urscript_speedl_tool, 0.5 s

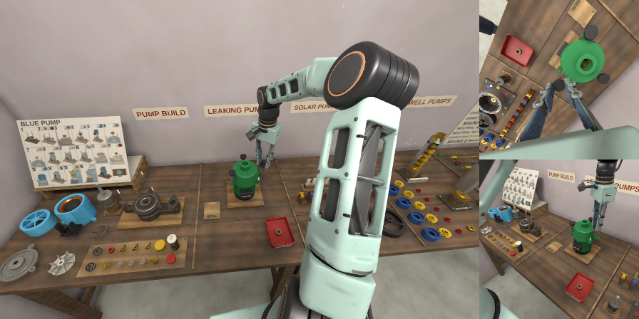R 98 539 594, 1 100 0, -83 0 56, 27. Base. Camera 779, 0 66 75, 100 0 0

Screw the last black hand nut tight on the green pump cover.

speedl(in_tool([0.030, 0.012, 0.011, 0.00, 0.00, -1.42]), a=5)
rq_move(220)
set_base([0.000, 0.000, 0.000])
